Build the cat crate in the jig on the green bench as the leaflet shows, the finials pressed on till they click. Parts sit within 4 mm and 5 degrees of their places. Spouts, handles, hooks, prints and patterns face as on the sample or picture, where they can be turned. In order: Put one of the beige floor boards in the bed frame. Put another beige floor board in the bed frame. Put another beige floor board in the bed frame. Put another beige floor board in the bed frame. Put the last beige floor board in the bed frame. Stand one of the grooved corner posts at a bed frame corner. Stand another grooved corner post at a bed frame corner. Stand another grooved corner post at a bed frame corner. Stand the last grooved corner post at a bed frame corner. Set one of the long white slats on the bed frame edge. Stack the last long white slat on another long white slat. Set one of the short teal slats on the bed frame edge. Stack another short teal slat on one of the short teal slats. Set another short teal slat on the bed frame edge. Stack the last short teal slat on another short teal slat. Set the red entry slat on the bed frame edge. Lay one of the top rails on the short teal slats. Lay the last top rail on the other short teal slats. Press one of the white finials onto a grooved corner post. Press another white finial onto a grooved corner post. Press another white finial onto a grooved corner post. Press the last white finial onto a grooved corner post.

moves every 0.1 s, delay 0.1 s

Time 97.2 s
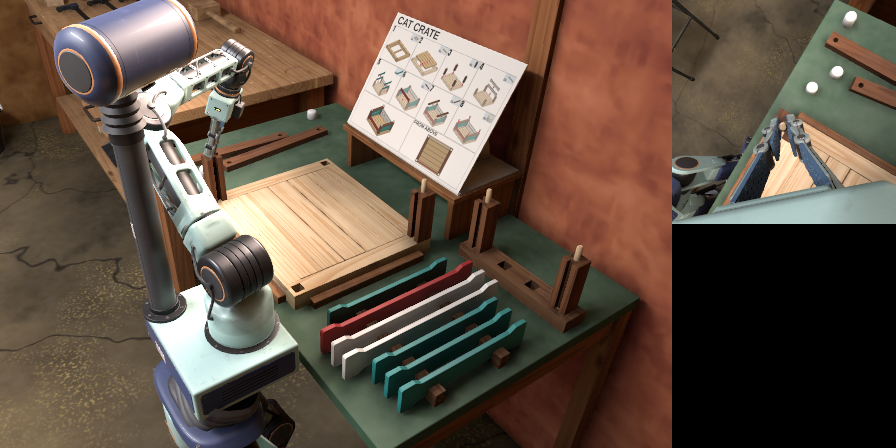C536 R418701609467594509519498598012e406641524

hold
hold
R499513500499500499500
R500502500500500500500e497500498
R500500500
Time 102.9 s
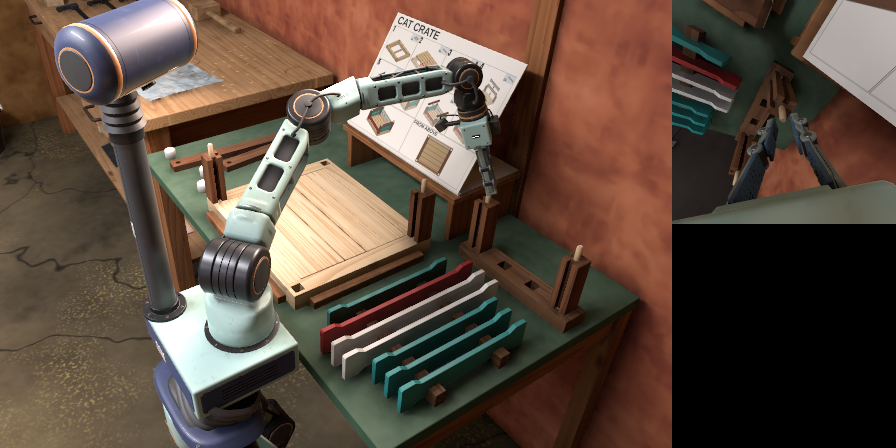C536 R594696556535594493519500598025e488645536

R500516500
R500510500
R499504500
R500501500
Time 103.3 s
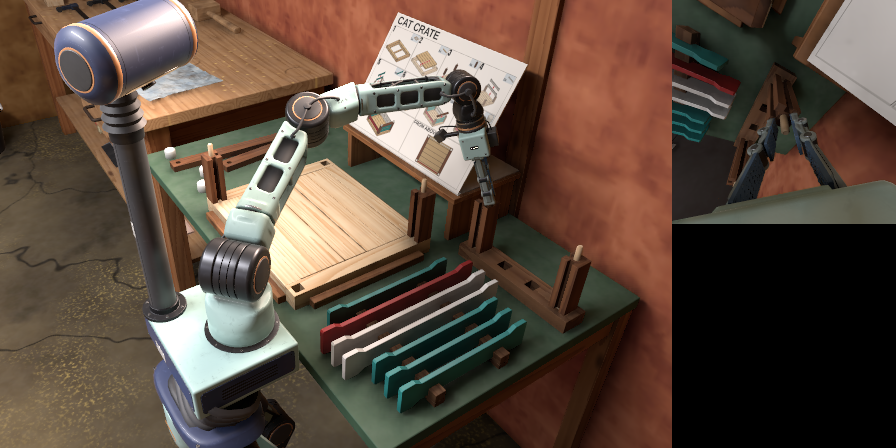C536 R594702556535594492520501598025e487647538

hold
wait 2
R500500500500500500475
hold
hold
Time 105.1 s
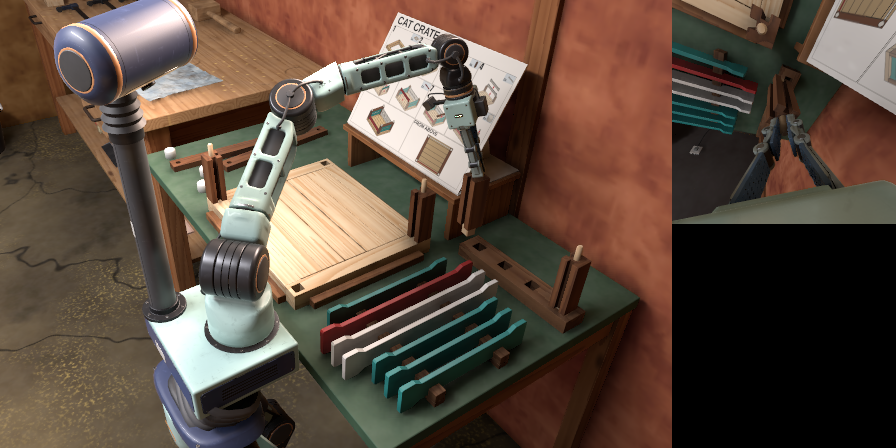C536 R581681551533593487538499593012e480639536

R440500479499524501500e450501510
R439501478499524501500e453504508
R440501478498524502500e456507506
R440501479498525502500e459509504
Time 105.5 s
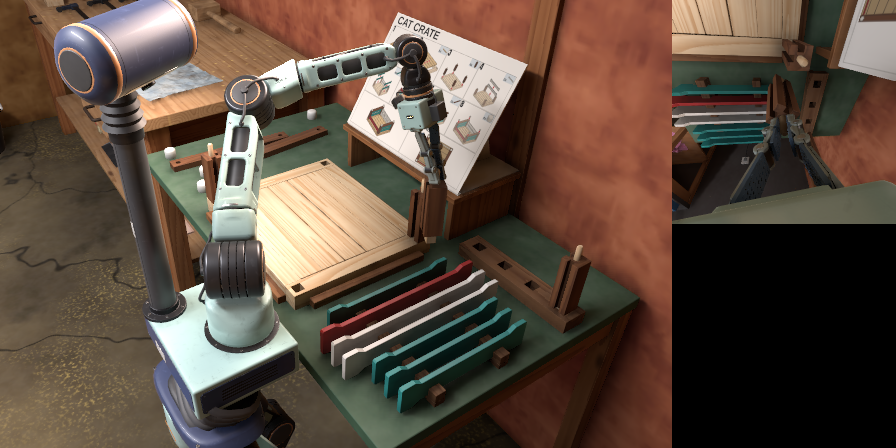C536 R555681542527594478567498574012e457638540

R440501479499525501500e460510503
R440501479499525501500e461512502
R440500479499525501500e463511499
R440500479499524501500e461502490
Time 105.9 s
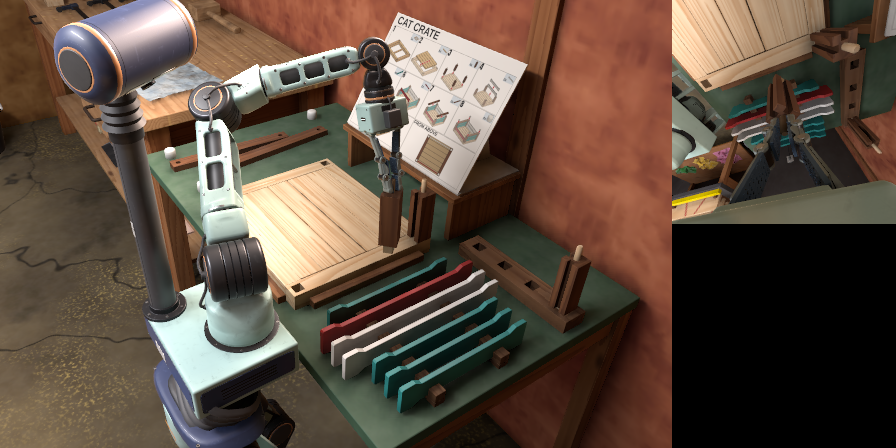C536 R529681532517594470589498545012e439642540

R439500479499524501500e460495483
R438500479499525501500e459492478
R439500479499524501500e460491474
R441503479499523501500e461488469
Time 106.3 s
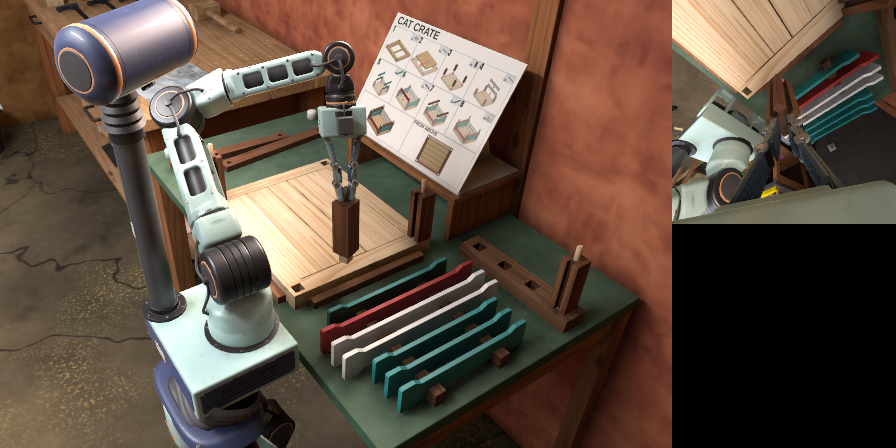C536 R503681523505594467599498511012e420641534

R446508481499522501500e464487466
R457515485498517501500e472488468
R473521491499511501500e481497480
R486521495499506501500
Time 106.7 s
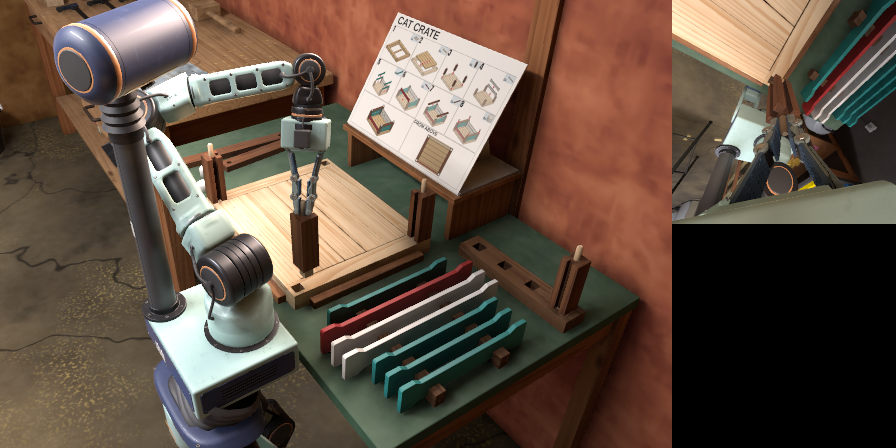C536 R483686515495594466599499483012e405637519

R495514498
R499507500
hold
hold
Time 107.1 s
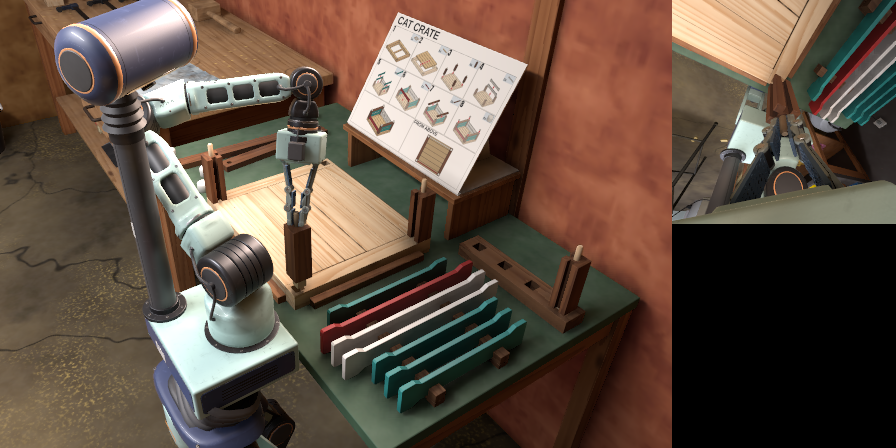C536 R481691515493594466598499480012e402638518

hold
R500500500
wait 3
R498502499501500500500
R496505498
R497506499e495508503
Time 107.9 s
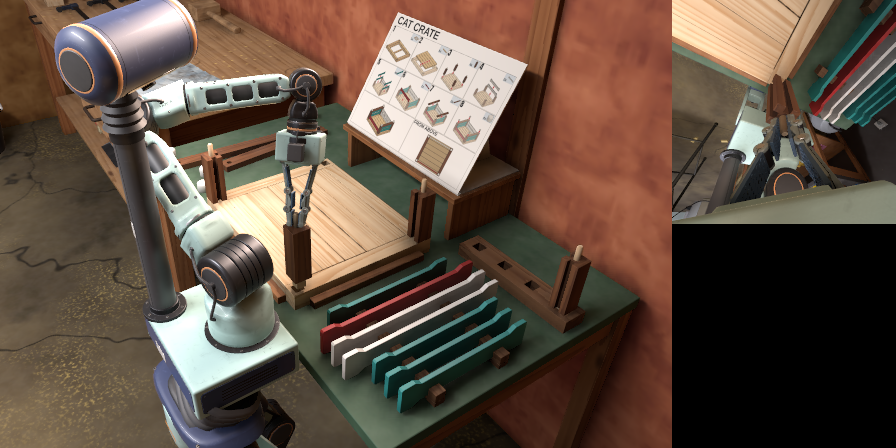C536 R480692514494594467598500480012e401638517

R499507500e497511507
R500508500500500500500e498509506
R500509499e498505503
R500511500e498504502
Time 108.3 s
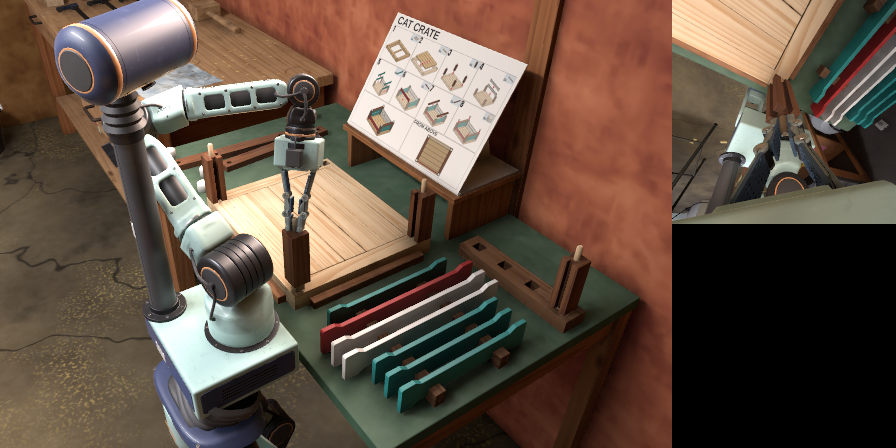C536 R480695514494594467598499480012e400642519

R499515500e498505502
R499516500e498506502
R499519500e497507502
R500520500e498507503
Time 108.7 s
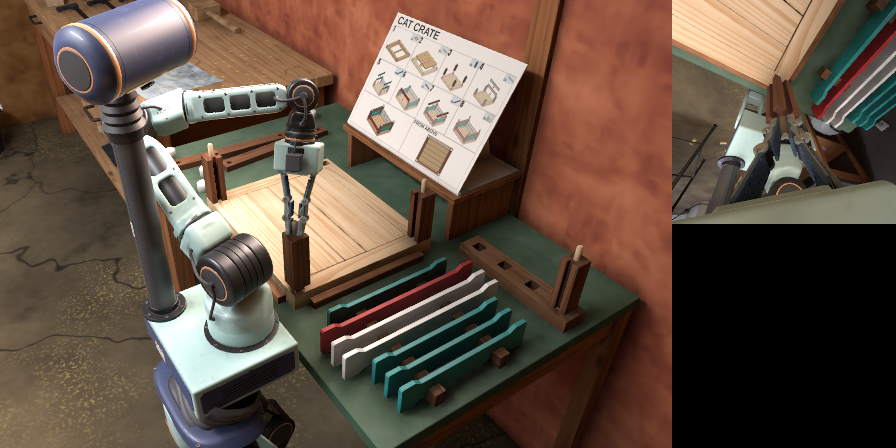C536 R480698514494594467598499480012e400643520

R500520499e498506502
R499519499e498506502
R499518499e497506502
R499517500e498506502
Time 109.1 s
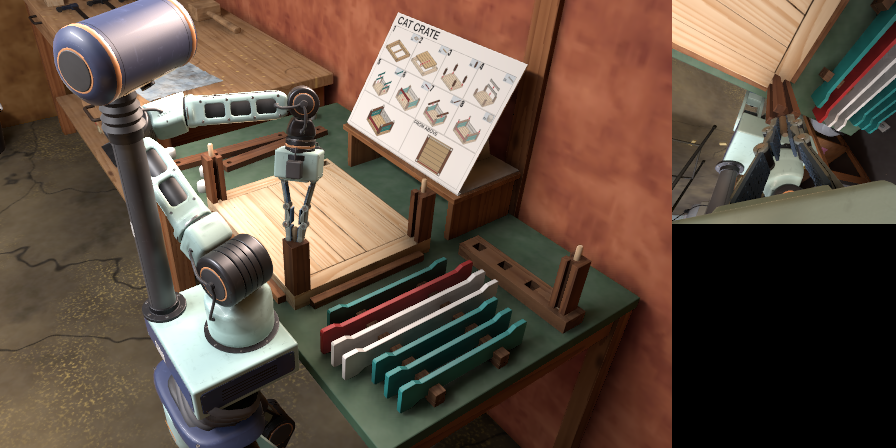C536 R480701514494594467598499480012e399644521

hold
hold
hold
R499509500
R500503500
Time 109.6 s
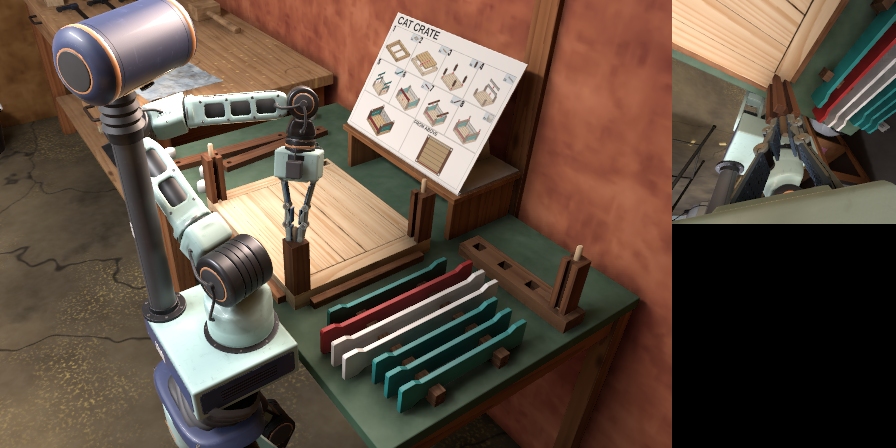C536 R480701514494594467598499480012e399644521

R500501500
R500501500500500500500
hold
hold
R500501500500500500513
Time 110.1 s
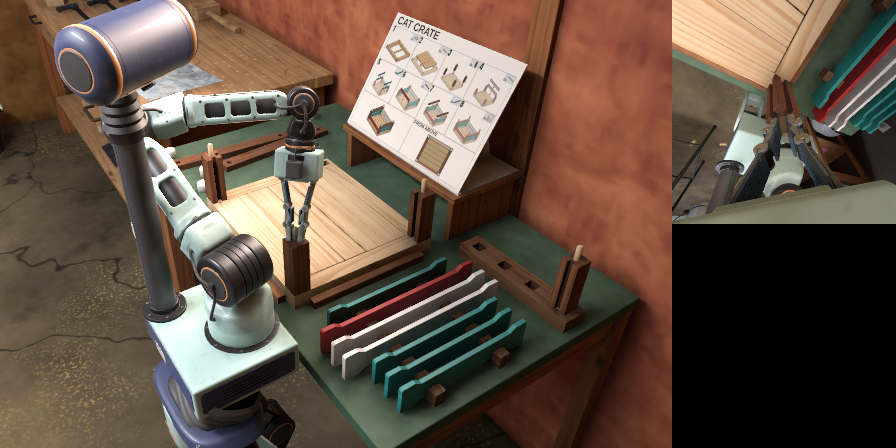C536 R480701514494594467598499480012e399644520

hold
hold
hold
R500498500
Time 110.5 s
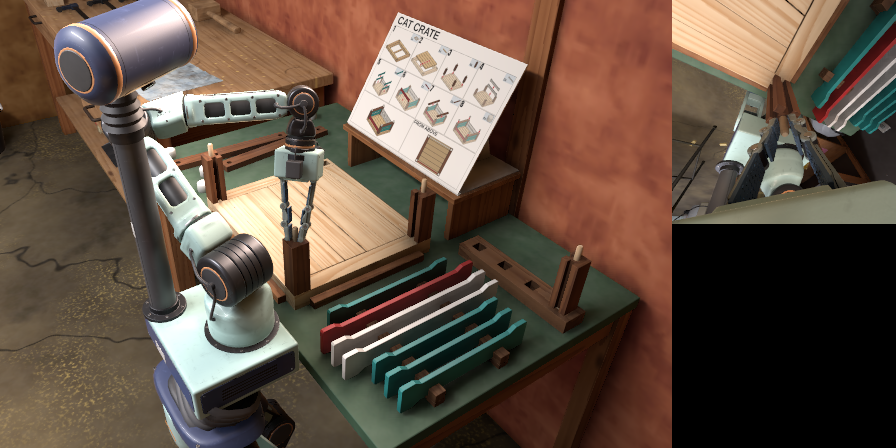C536 R480701514494594467598499480024e399644520

R500491500e500499500
R501479500e503495499
R504468500500501500500e508488498
R516468499502505499500e519482503
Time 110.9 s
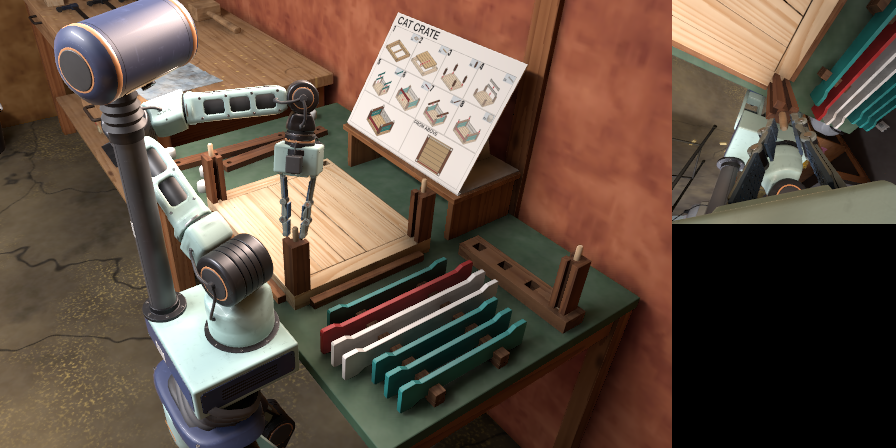C536 R480696514494594467598499480025e400643519

R532477497505510499500e533479511
R547487496507514498500e546479517
R557496495509516497500e554480518
R562500494510518495500e558482516
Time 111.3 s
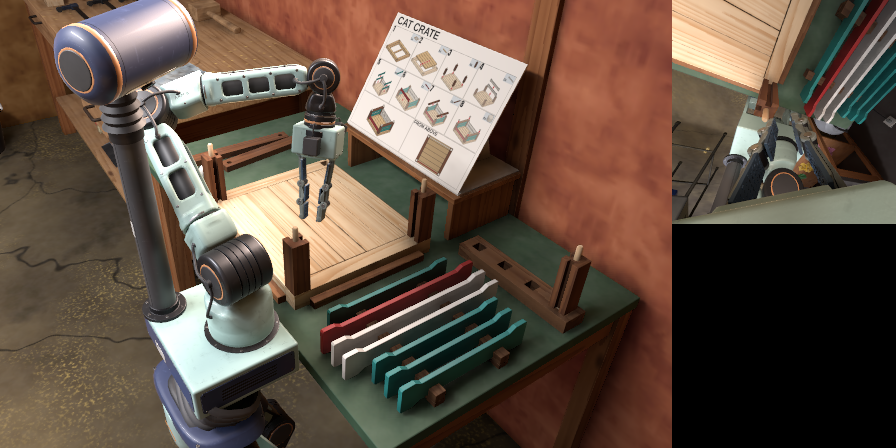C536 R492686513492596474594499467025e413634523

R564501494509519494500e558485512
R564500495509519493500e557488509
R564501495509519492500e555492505
R564501494508519492500e551495502
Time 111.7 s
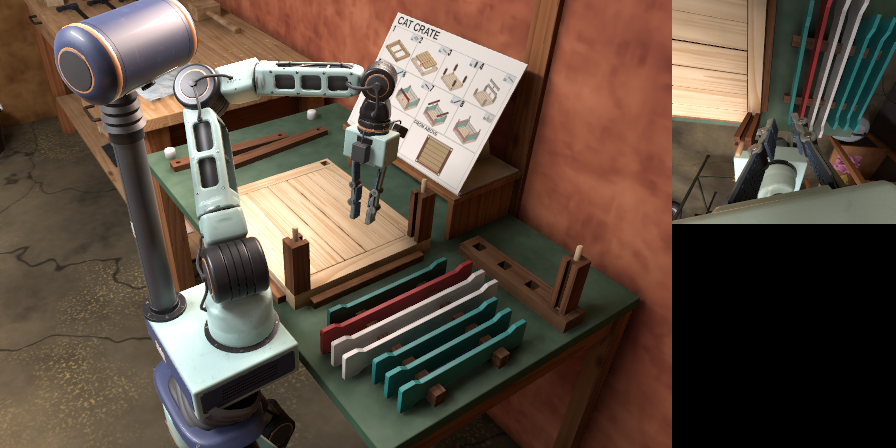C536 R520686511493599490581500442025e439627529

R565500494507519491500e550498501
R565500494507519490500e546502500
R565501495507519490500e544505499
R564501495506519490500e542508499
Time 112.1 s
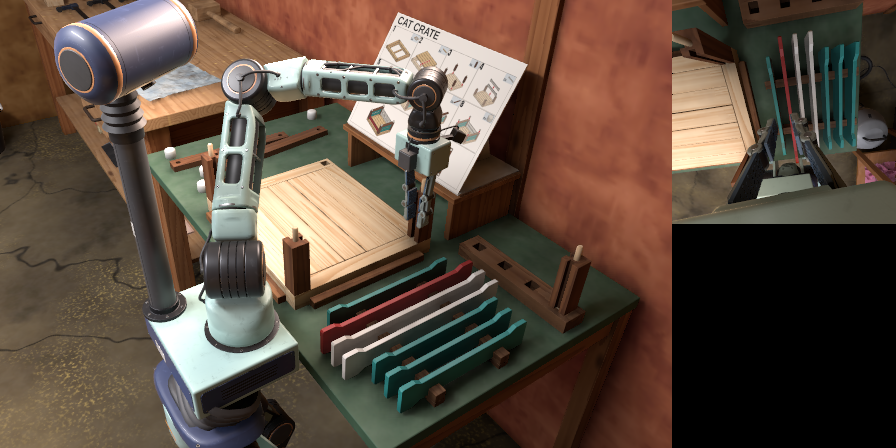C536 R548685509503600501561499421025e462626530

R564501494505519489500e539510499
R564501494504519488500e537513499
R565501494503519488500e536516499
R565501495503519488500e536518498
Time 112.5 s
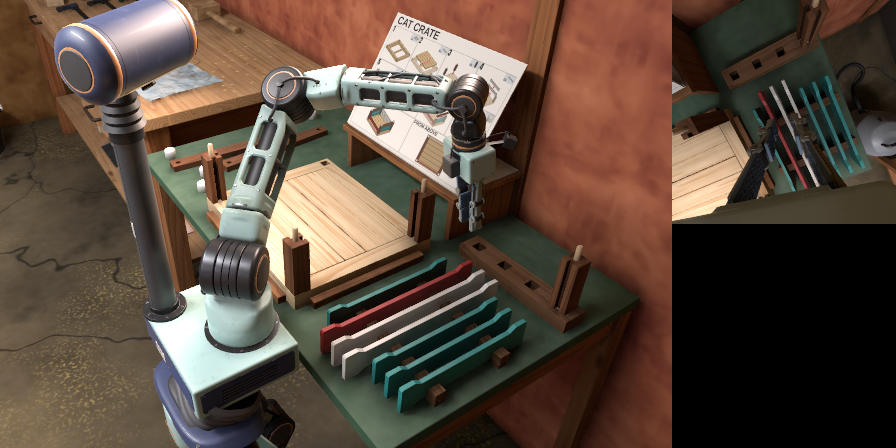C536 R575685506519598506536499407025e481630529

R565501494503519488500e535520498
R565501494502520488500
R565501494501519488500
R562504494500518488500
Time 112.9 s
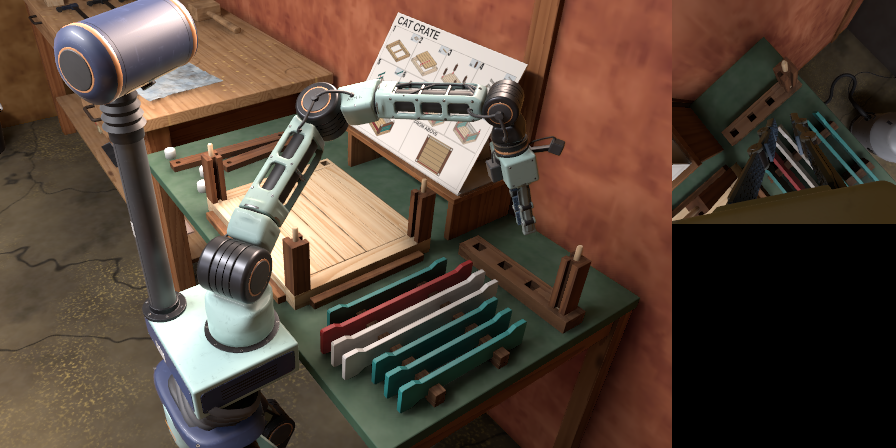C536 R603685503535594501508498400025e498638527

R556507494500517489500
R543516496500513491500
R527528499500508494500
R513533501499504496500
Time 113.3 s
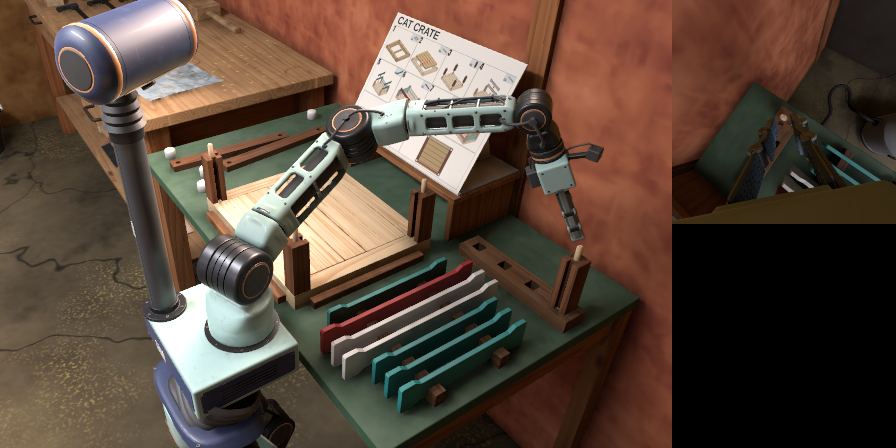C536 R627688501547588491484498401025e511649523

R505532501
R500524501
R499515500
R500507501
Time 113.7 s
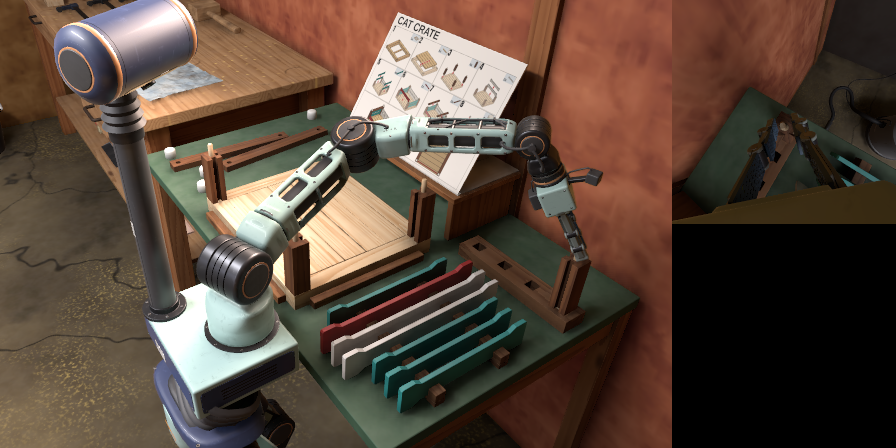C536 R630701501549586488480498402025e512655526

R500503501e501504501
Re501504501
hold
hold
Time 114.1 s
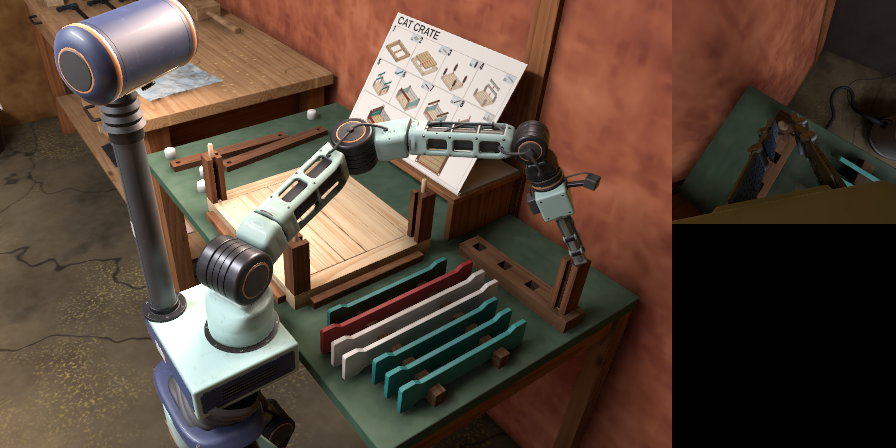C536 R630702501550586489480498402025e512657527

hold
R500501500500500500490
R500501500500500500490
R500501500500500500477
hold
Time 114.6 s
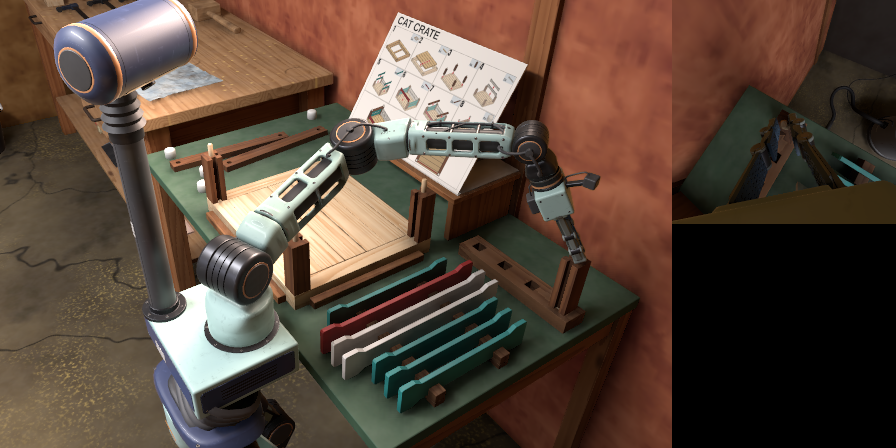C536 R630703501550586489480498402015e512657527

hold
hold
hold
hold
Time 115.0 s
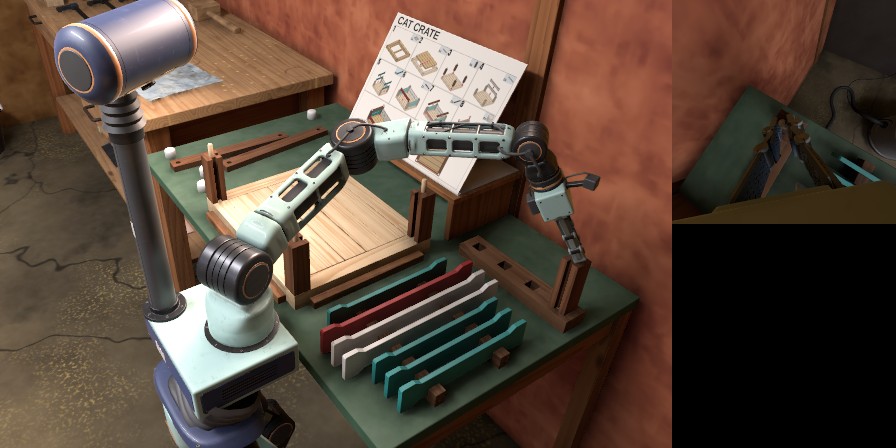C536 R630703501550586489480498402012e512657527

R501495500
R501487500
R500477499
R499470499
R500471500
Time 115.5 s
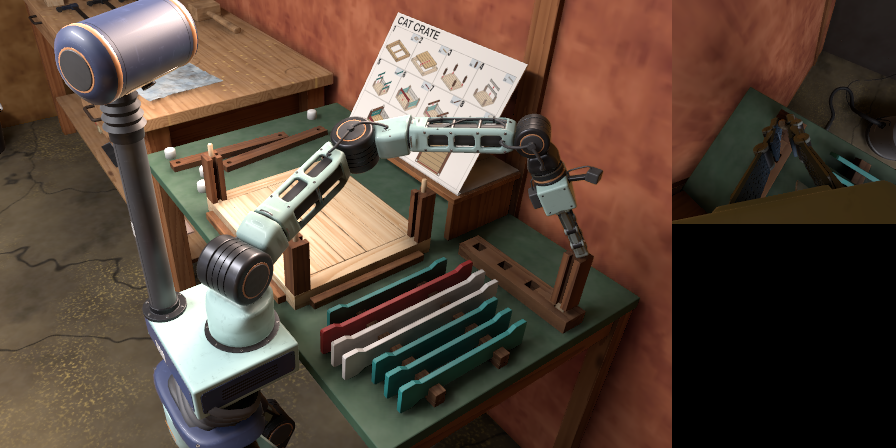C536 R630698501550586488480498402012e512654526

R500478500
R500487500
R500495500
hold
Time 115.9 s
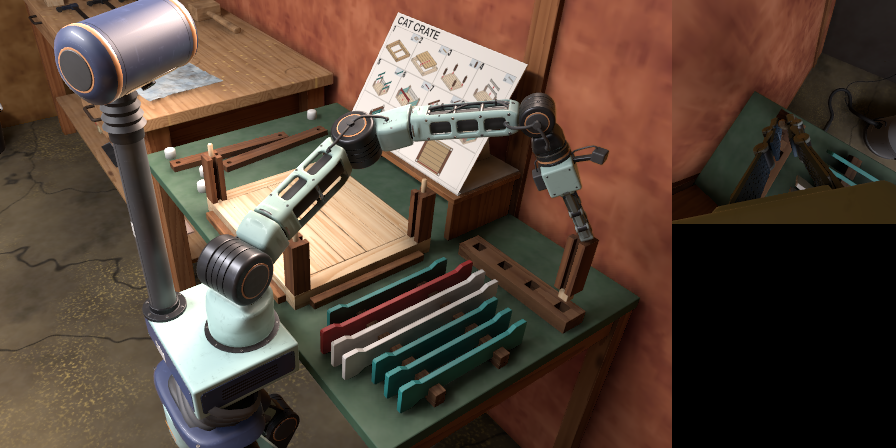C536 R630688501549586489480498402012e513650523

hold
hold
B500502500
B500507500
B500513500
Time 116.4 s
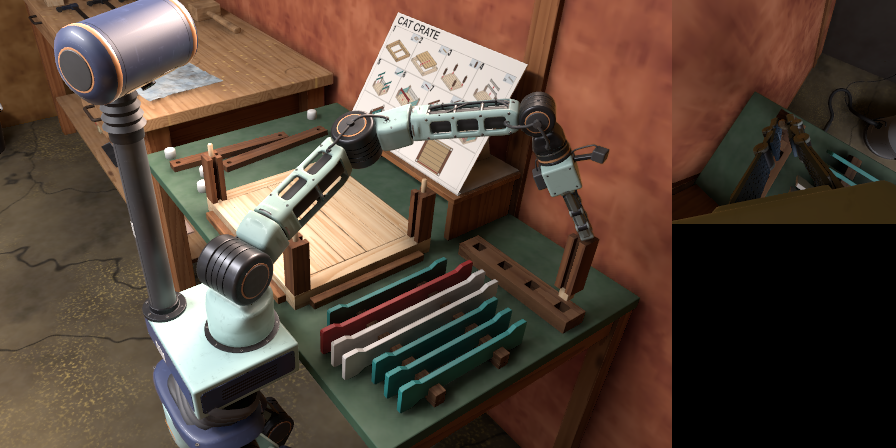C536 R630688501550586489480498402012e513650523

B501520500
B501526501
B501530501
B500533501
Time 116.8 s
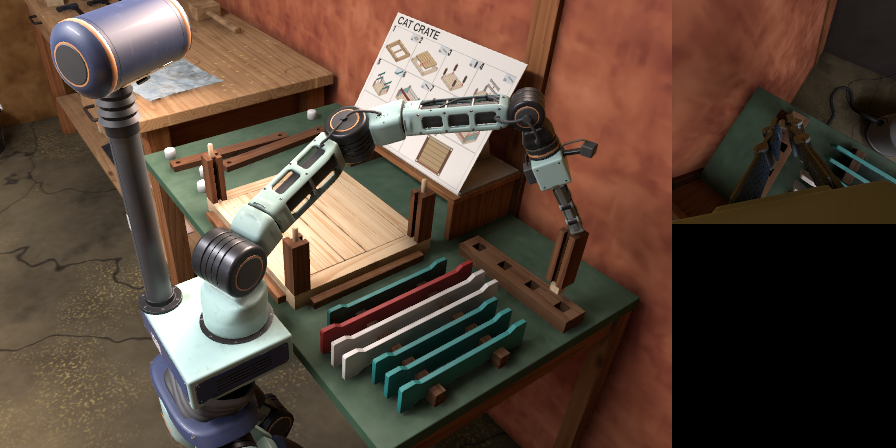C536 R626688508550586489480498402012e509650529

B501534500
B501533500
B501530501
B500526501
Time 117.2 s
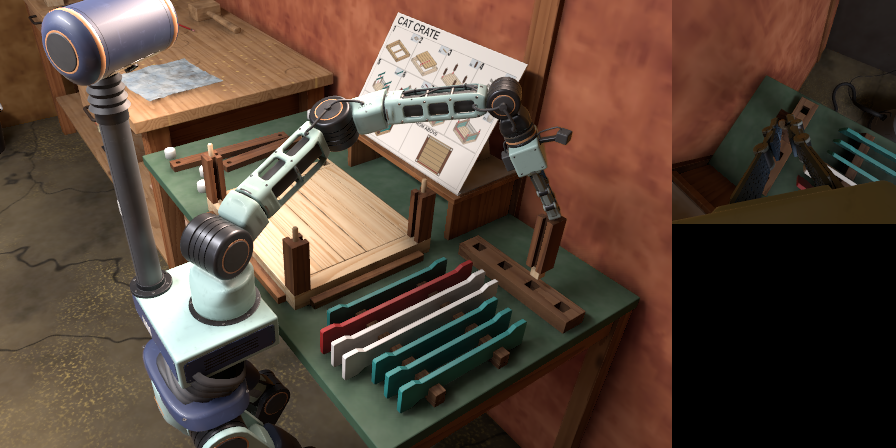C536 R618688521550586489480498402012e501650542

B500521500
B500515500
B501508500
hold
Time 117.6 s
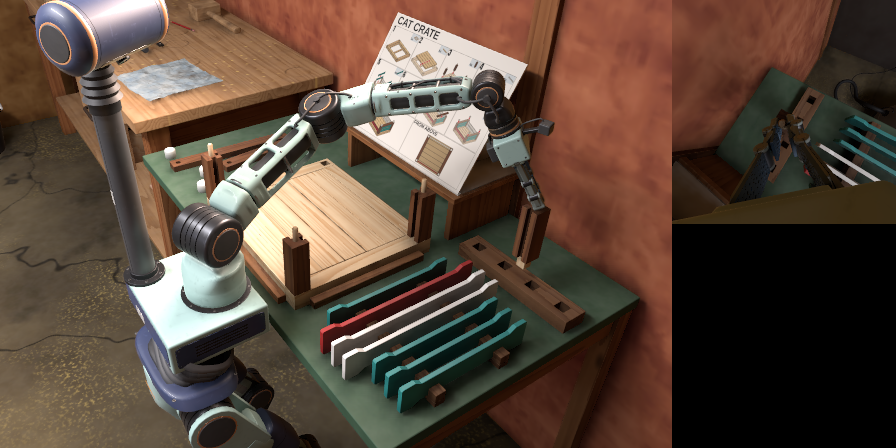C536 R613688529550586489481498402012e495650550

hold
hold
hold
hold
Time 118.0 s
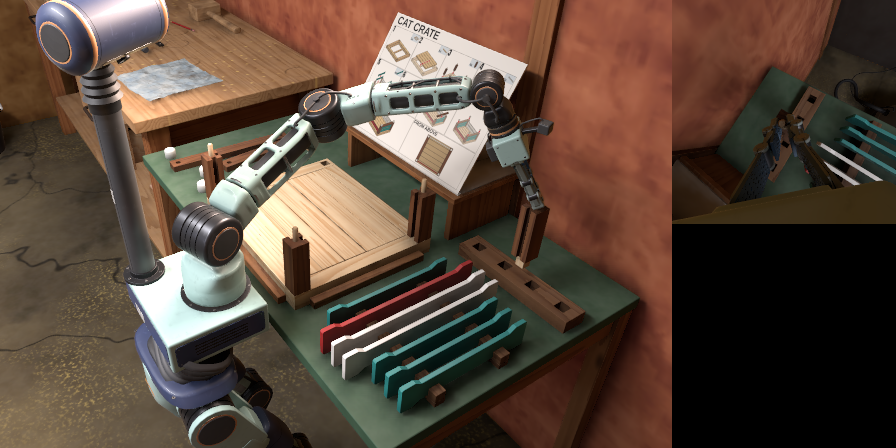C536 R613688529550586489481498402012e495650551

hold
R495492506500498500500
R488483514500495500500
R476469527500491500500
R467458538500487500500
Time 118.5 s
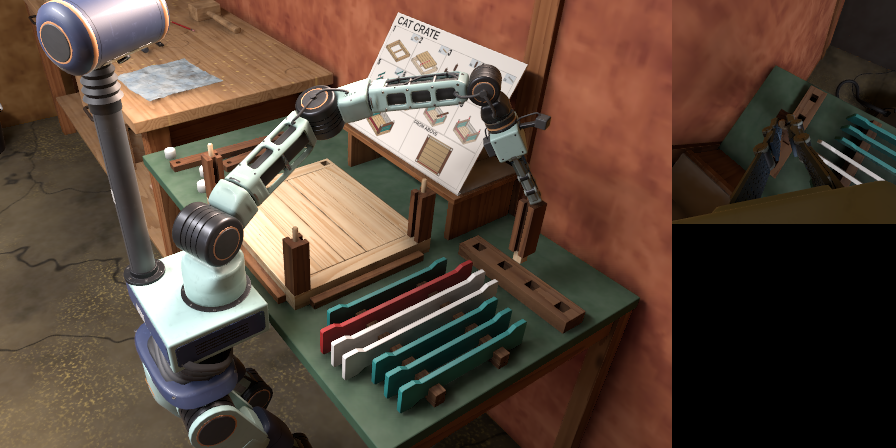C536 R610684532550586491484499401012e493648552

R461452545500485500500
R460455546500484501500e467477506
R459467547500484501500
R458480548500484501500
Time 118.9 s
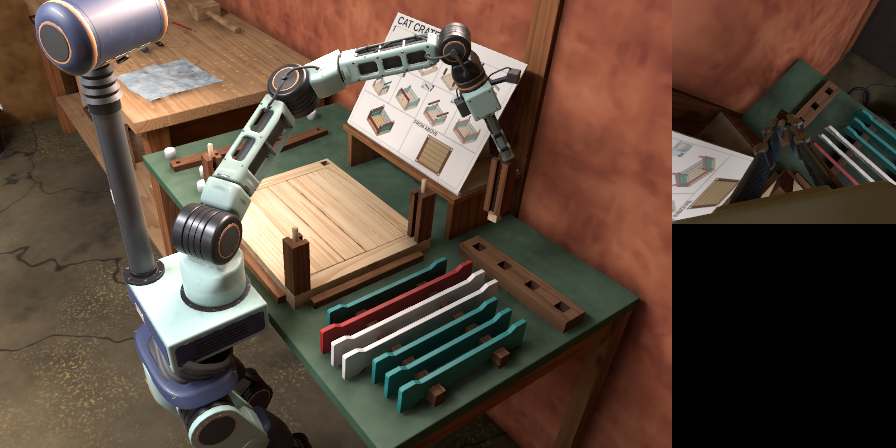C536 R594665550551586502505499400012e478637555

R458490549499483501500
R458496549499483500500e462494510
R459501548500484500500e464496509
R458501548500484501500e466495506
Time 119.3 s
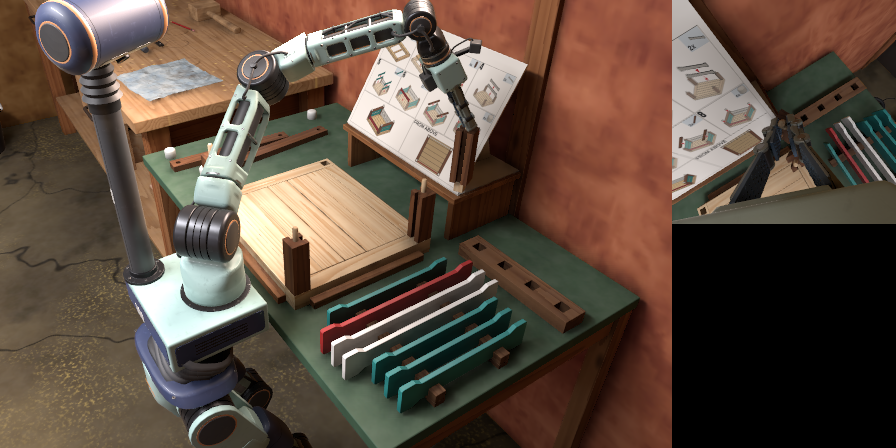C536 R575660571549586513530498405012e461632559

R458500547500484501500e469495504
R458500547500484501500e470497502
R458500548500483501500e473497500
R458500548500483501500e475498500
